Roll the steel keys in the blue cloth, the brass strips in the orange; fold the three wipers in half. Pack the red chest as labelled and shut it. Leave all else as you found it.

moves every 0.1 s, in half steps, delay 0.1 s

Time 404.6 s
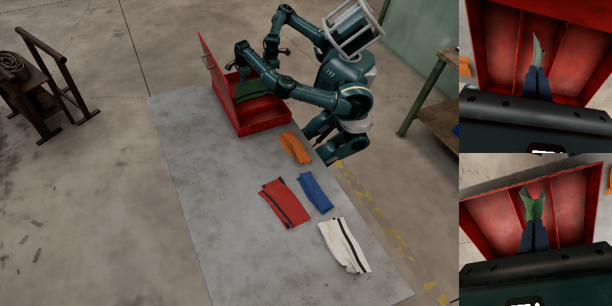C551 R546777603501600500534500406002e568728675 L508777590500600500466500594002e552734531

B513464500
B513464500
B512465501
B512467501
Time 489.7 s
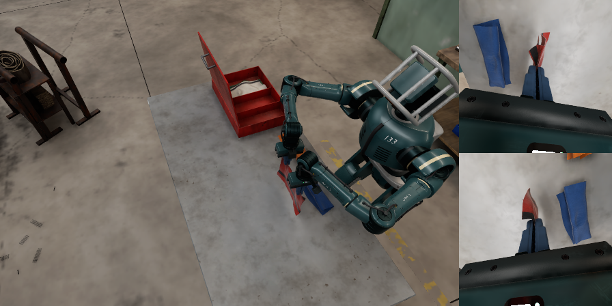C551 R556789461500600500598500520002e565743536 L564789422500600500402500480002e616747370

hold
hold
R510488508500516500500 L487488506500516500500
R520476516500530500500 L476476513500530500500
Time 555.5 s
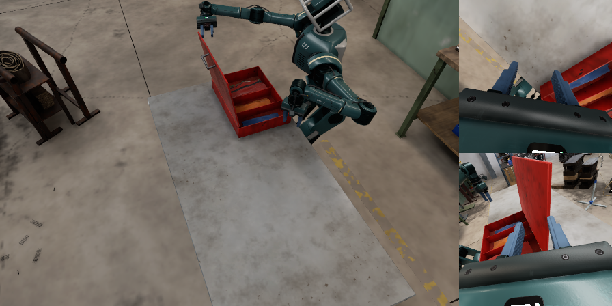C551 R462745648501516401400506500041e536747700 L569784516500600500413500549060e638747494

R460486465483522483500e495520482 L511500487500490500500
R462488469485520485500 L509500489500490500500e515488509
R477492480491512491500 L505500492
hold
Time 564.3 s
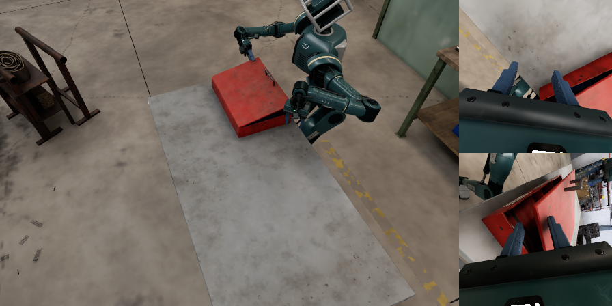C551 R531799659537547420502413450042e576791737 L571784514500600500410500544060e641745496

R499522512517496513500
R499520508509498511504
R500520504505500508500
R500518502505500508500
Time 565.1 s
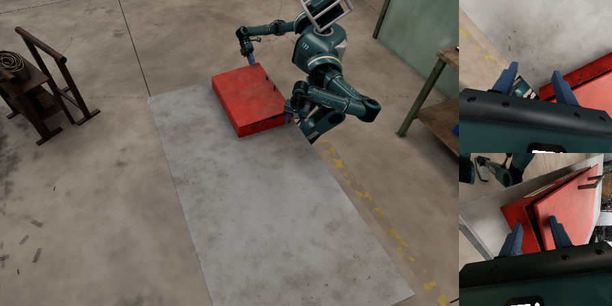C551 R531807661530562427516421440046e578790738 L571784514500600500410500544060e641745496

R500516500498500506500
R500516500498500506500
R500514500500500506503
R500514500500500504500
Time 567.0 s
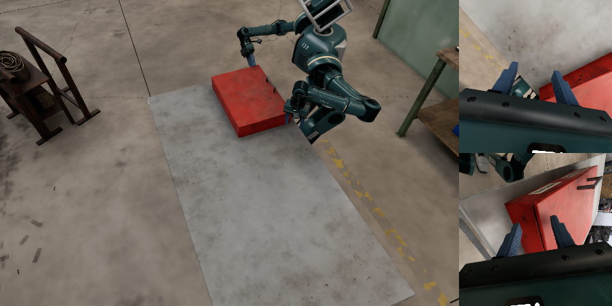C551 R530807663526562426521421442055e580790740 L571784514500600500410500544060e641745496

R495474520506500500500
R494470528510500503506
R493462538510500505500
R493458546512500503506
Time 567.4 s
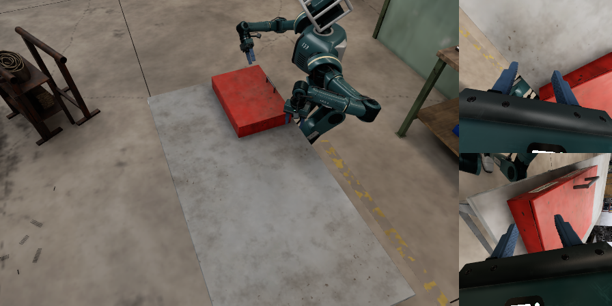C551 R529800670524567430523426437068e579786742 L571784514500600500410500544060e641745496

R490456549512500503500
R490458549512500505505
R493464546510500505500
R495468542510500503505
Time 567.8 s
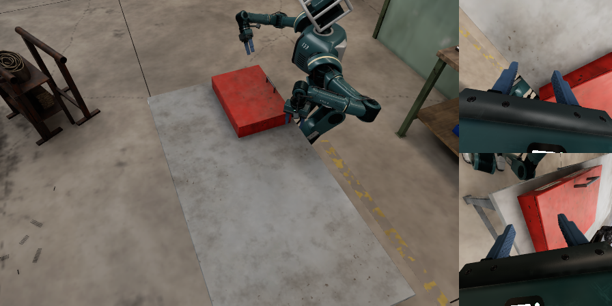C551 R527792680522573435525432431075e578779745 L571784514500600500410500544060e641745496

R493470540510500503500
R493472540510500503505
R493474540510500503500e501466512
R493476536510500503500e503460514
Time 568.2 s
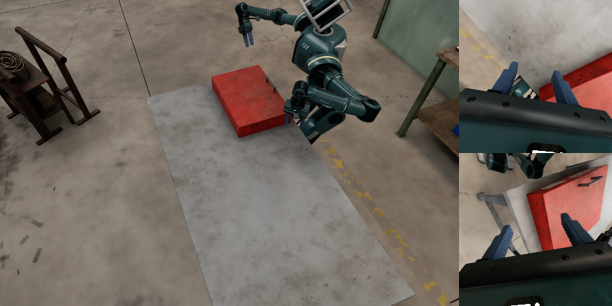C551 R526785688521578441526437426085e578773747 L571784514500600500410500544060e641744496

R498486522506500502500
hold
R500500500
hold
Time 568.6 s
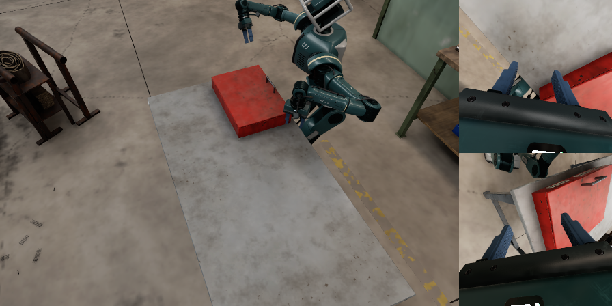C551 R525783691520580443526440425085e578770748 L571784514500600500410500544060e642744496

hold
hold
hold
hold
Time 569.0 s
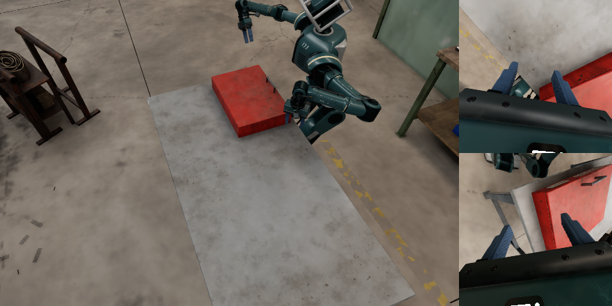C551 R525783691520580443526440425085e578770748 L571784514500600500410500544060e642744496

hold
hold
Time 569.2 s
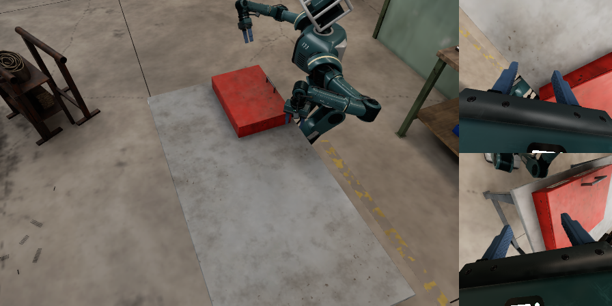C551 R525783691520580443526440425085e578770748 L571784514500600500410500544060e642744496

hold
hold
hold
hold
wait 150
done
